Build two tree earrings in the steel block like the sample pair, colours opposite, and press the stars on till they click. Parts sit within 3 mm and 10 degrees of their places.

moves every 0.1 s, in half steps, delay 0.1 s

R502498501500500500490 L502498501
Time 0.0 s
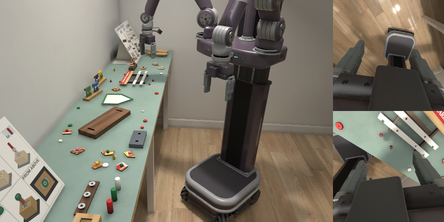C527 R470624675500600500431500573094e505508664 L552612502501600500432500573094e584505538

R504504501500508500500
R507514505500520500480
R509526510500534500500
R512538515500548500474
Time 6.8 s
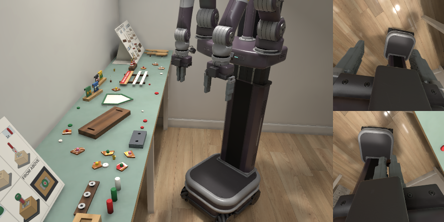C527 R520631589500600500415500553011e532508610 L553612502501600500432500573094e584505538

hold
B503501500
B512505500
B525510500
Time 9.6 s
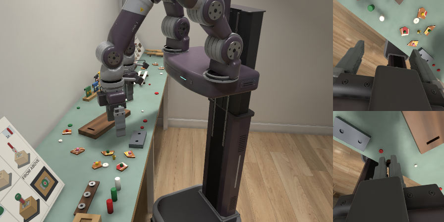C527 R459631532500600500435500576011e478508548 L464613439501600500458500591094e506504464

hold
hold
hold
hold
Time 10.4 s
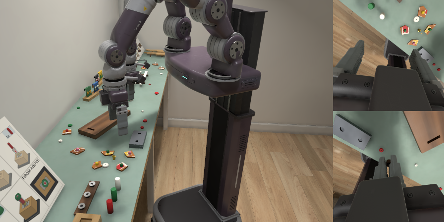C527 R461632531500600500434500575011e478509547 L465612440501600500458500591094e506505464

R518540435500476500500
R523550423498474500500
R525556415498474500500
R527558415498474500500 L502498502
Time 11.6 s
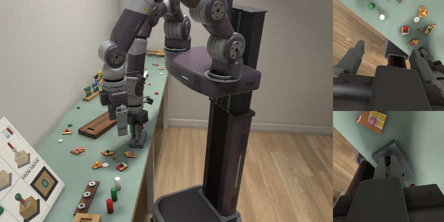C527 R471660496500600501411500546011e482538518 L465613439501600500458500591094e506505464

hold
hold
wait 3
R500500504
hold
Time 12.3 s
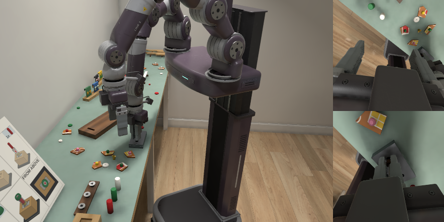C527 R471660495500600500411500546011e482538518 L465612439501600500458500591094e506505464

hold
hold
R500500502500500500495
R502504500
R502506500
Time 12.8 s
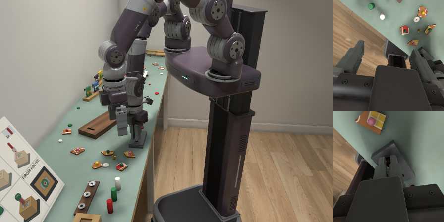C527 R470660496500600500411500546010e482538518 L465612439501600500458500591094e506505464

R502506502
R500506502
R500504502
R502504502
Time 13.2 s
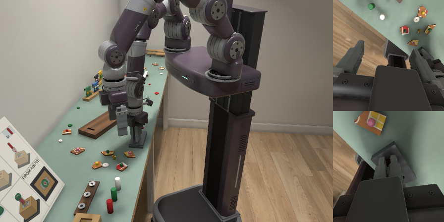C527 R471662495500600500411500546010e482540518 L465612439501600500458500591094e506505464

R502504502
hold
R500500502
hold
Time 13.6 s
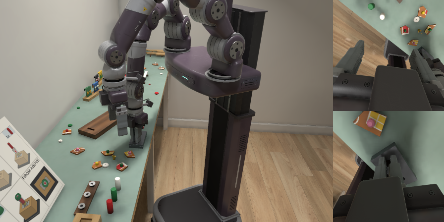C527 R471663495500600500411500546010e482541518 L465612439501600500458500591094e506505464

hold
hold
R502500502500500500513
hold
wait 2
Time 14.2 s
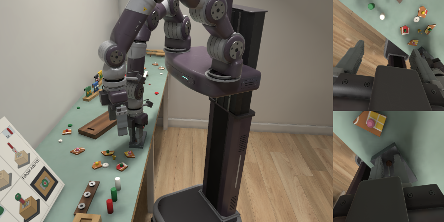C527 R471663495500600500411500546023e482541518 L465612439501600500458500591094e506505464

R500496502
R500478502
R500456506
R497436516498504502500
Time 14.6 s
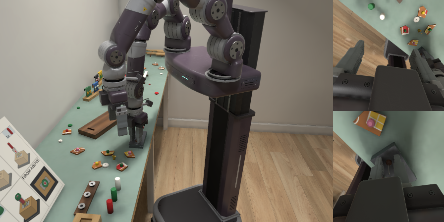C527 R470662495500600500411500546023e482540518 L465613439501600500458500591094e506505464

R489424534498508502500
R475436571498518502500
R464458607496530502500
R460474623496538504500
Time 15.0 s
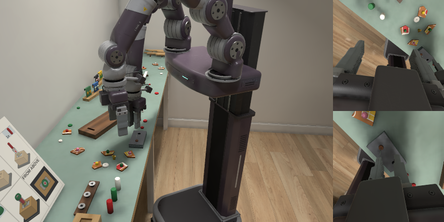C527 R468648501499600498413500550023e481525527 L465613439501600500458500591094e506505464

R458484625496542504500
R457490627496546506500e467484587 Le498500500
R457494629498550506503e475492595 Le498500500
R457496631498552506500e482498599 Le498500498
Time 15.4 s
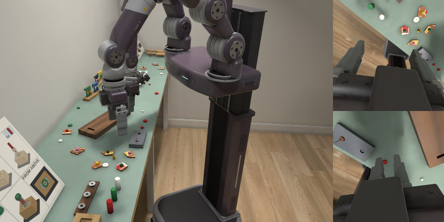C527 R459643527495600495431501573023e474519544 L465612440501600500458500591094e506505464

R455498632498554506500e488502602 Le498500498
R453500632498556506500e491506598 Le498500500
R453502634498556506500e485506592
R453502638500556508500e483508589 Le500502500
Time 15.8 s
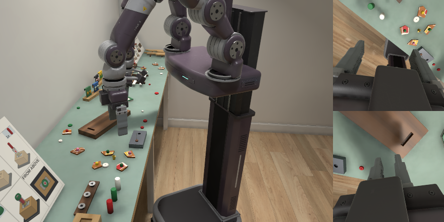C527 R448643557488599496470500596026e472519565 L465612440501600500458500591094e506505464

R455502640500554508500
R455504642500550508500
R459506641502546508500e475514583
R459504641502542508500e467512585 Le496500498
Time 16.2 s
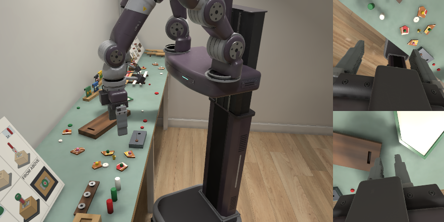C527 R437643585483599502510500599026e470521582 L465612440501600500458500591094e506505464

R459506643504538508500e465514585 Le498502500
R461508641504536508500e471518585 Le500504500
R461506641504532508500e481522581
R463506637504528508500
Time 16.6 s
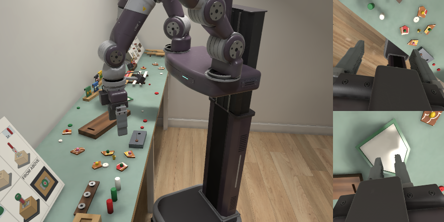C527 R428644610480598508536500593026e463524599 L465613440501600500458500591094e505505464

R463506637506526508500
R463508635506524506500
R461508633506520506500
R459508633506518506500
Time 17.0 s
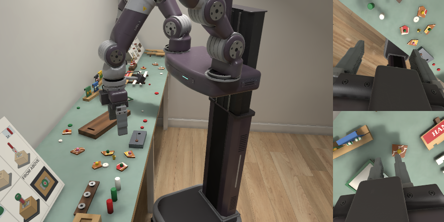C527 R418646643477596515556500583026e461532614 L465612440501600500458500591094e506505464

R462508625506516506500
R468506605506514506500
R473504585506510506500
R482502559506506504500
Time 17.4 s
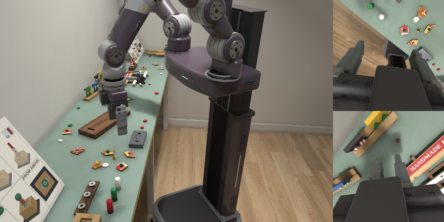C527 R409648669476595520566501576026e460544626 L465612440501600500458500591094e506505464

R491500538504504502500
R495498518
hold
R502500500
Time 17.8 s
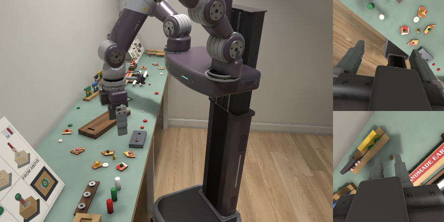C527 R406649678475594523568500573026e459550629 L465612440501600500458500591094e505505464

hold
hold
R504492500500502500500
R508492500
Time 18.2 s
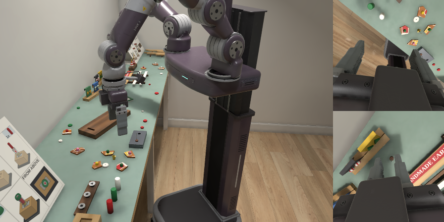C527 R406649679475594523568500573026e459550629 L465612440501600500458500591094e505505464

R508522500
R508554500
R506564500500502500500
R504558498
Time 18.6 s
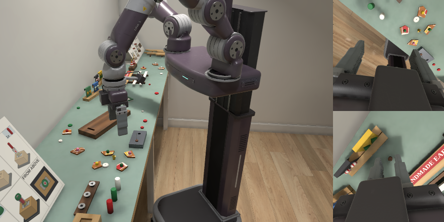C527 R407654679475594523569500573026e459554630 L465612440501600500458500591094e505505464

R502542498
R502526498502500502500
R502512498
R504506498
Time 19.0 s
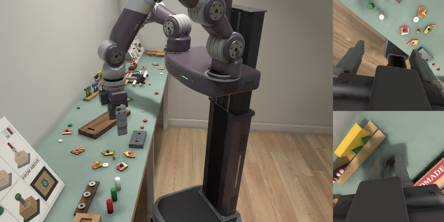C527 R407665679475594524569500572026e459563630 L465612440501600500458500591094e506505464

hold
R502498500500500500494
hold
R502498498500500500494
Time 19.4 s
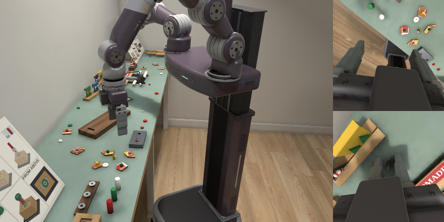C527 R407666679475594524569500572023e459565630 L465612440501600500458500591094e505505464

hold
R502496500500500500494
R502496500
R502498500500500500497
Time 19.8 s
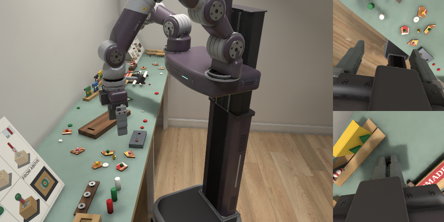C527 R407666679476594524569500572011e459565630 L465612440501600500458500591094e505505464

hold
R502494498500500502497 L502502500500500500494
R502476494500500502497 L496514508
R502458486500498500497 L487532518500498500500
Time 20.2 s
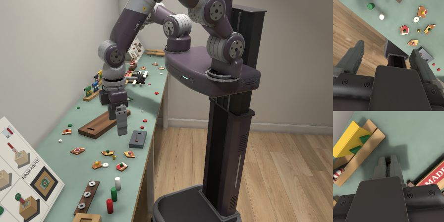C527 R407666679475594524569500572011e459564630 L465613440501600500458501591093e505505464

R506450456500494500500 L477554527500496500494
R507448424500488500500 L469570535500494502500
R510454394500484500500 L463586541500494502494
R514464376500480498500 L458596547500494502500
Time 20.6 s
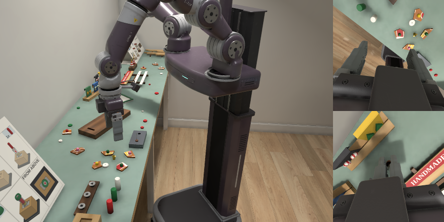C527 R407656670474594523566500575011e458551626 L459624446501600500455501589082e498513465

R519472369498478498500 L458600549500492502494
R523478369498478500500 L460598547502492502500
R527480367498476500500 L467586539502494502494
R529482363498474498500 L477570529500494502500
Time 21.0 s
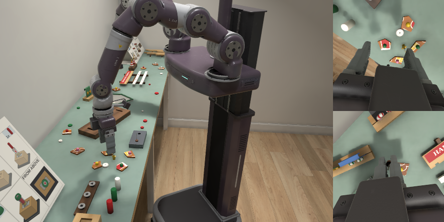C527 R411650642470594519553500585011e458536613 L450646456502600500450501587070e485531469

R533484363500472498500 L487548518500496504494
R537488363500470500500 L494530508
R541490363498468500500 L498514504500500502494
R543492369498466500500
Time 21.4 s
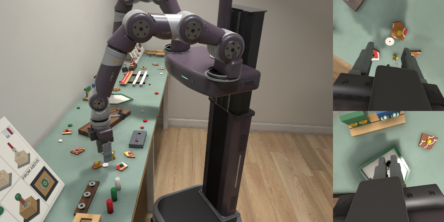C527 R418647613467594513534499594011e459527598 L446658461501600500448500585058e481541471

R549492370498464500500 L502498500500500500494
R553494370498460498500
R555496374498458498500 L502498498500500502495
R559498374498456500500
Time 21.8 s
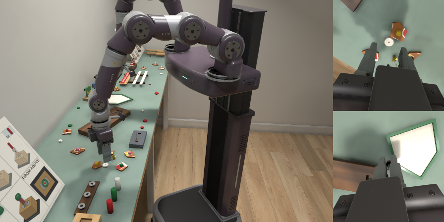C527 R428645584466594504508499600011e461523582 L446658461501600500448500585046e480542471

R562500376496452500500 L502498500500500500500
R564500376496448500497
R566502378498446500500
R570506380498446498500
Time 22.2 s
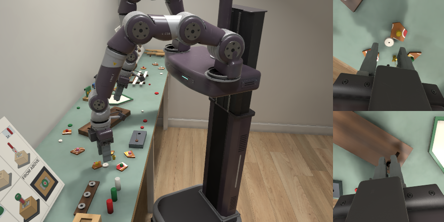C527 R440645557466594492473499596011e466522564 L446658461501600500448500585041e480542471

R574510381498444498500
R576512385496444500500
R576518389496448498500e525520405 Le502502500
R576526397498450498500
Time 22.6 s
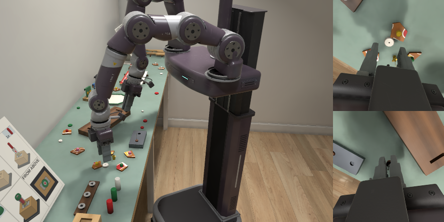C527 R456647531472594479437499577011e475524545 L446658461501600500448500585041e480542471

R565536414498458498500
R548538438498470498500
R529534465498482500500
R514528487498492500500
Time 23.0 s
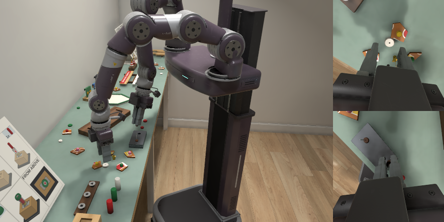C527 R470655512481594472417499555011e482532529 L446659461501600500448500585041e481542471

R506516498
R502506500
R502500500
hold
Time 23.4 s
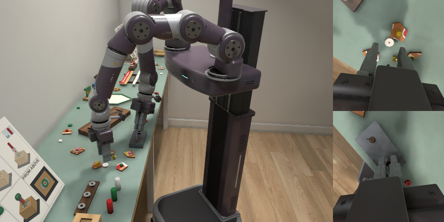C527 R472659510482594471415499552011e482536527 L446658461501600500448500585041e481542471

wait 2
L502498502
L502496502
hold
L502498502
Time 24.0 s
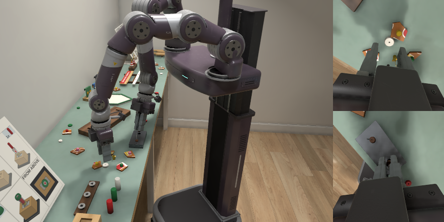C527 R472659510482594471415500552011e482536527 L446658461501600500448500585041e481542471

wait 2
R502500504500500500495
R504504506
R504506506
R504506504
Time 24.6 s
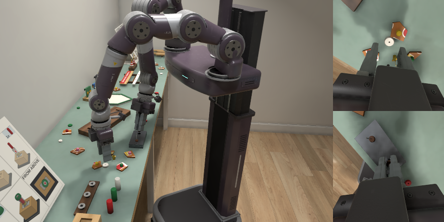C527 R472660511482594471415500552010e482536527 L446658461501600500448500585041e481542471

R502504502
R502504502
R502504502
R502504502
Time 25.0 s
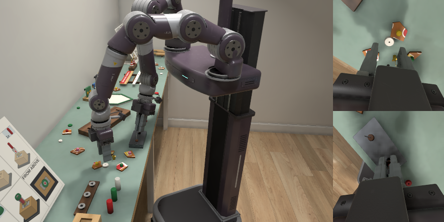C527 R472661511482594471415500552010e482538527 L446658461501600500448500585041e481542471

R502504502
hold
hold
L500502500500512500500
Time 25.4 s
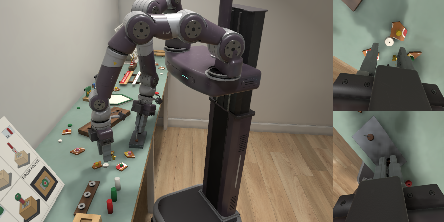C527 R472662511482594471415500552010e482539526 L446658461501600500448500585041e481542471

L496504502500526500500
L494506502500536500500
L494508502500540500500
L496506502500532502500
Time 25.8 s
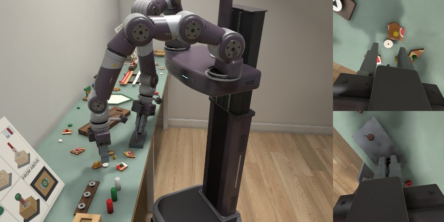C527 R472662511482594471415500552010e482539526 L445660461501600500467500594041e480543471

L498504502500520502500
L500502500500510500500
L502500500500504500500
hold
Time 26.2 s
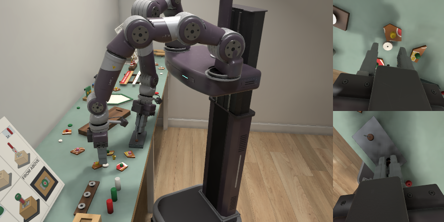C527 R472662511482594471415500552010e482539526 L444661461500600500481500598041e480545471

hold
hold
L500502502
L500506502
L502508500
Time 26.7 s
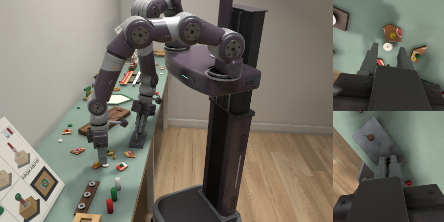C527 R472662511482594471415500552010e482539526 L444662461500600500481500598041e480545471

L502510500
L502510502
L502510502
L502510500
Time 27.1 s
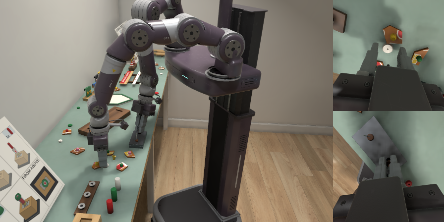C527 R472662511482594471415500552010e482539526 L444664461500600500481500598041e479548471

L500508500
L500506502
L502506502
L502504500
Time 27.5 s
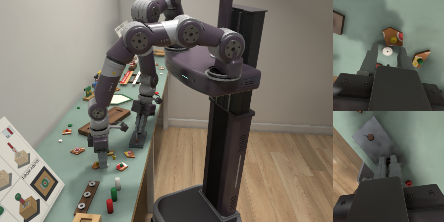C527 R472662511482594471415500552010e482539526 L444666461500600500481500598041e479550471

L502504500
L502504502
L500506502
R502498502 L502498500
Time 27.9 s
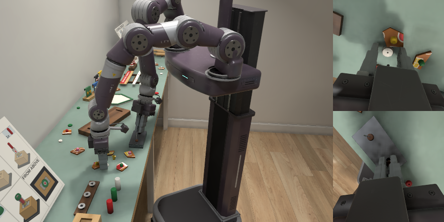C527 R472662511482594471415500552010e482539526 L444667461500600500481500598041e479551471

hold
R500498500 L500498502
hold
hold
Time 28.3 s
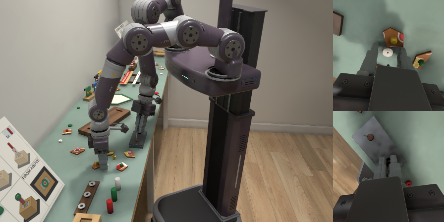C527 R472662511482594471415500552010e482539526 L444667461500600500481500598041e479551471

hold
L502498500500500500460
L500498500
hold
hold
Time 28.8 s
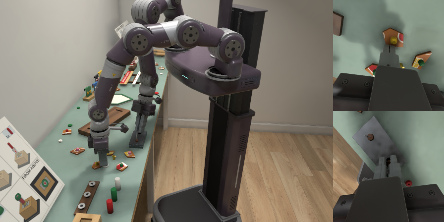C527 R472662511482594471415500552010e482538526 L444667461500600500481500598000e479551471

hold
hold
L504498502498504500540
L506496502498512500540
L506494502500518500540
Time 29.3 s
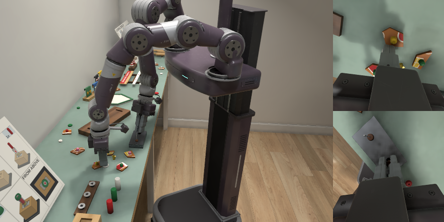C527 R472662511482594471415500552010e482538526 L444667461500600500483500599014e479551471

L508496502500520500511
L508498500500516500500
hold
L502500502500502500500
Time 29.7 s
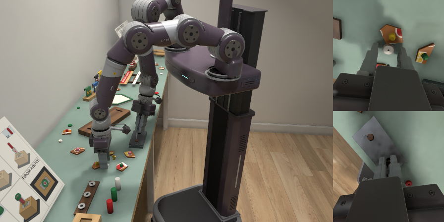C527 R472662511482594471415500552010e482538526 L445667461500600500496500600041e479550471

L502502502
L502504502
L502504502
L502504502
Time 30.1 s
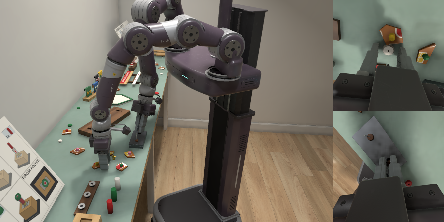C527 R472662511482594471415500552010e482538526 L445668461500600500496500600041e479550471

L500504500
L500504500
L502504500
L502504502
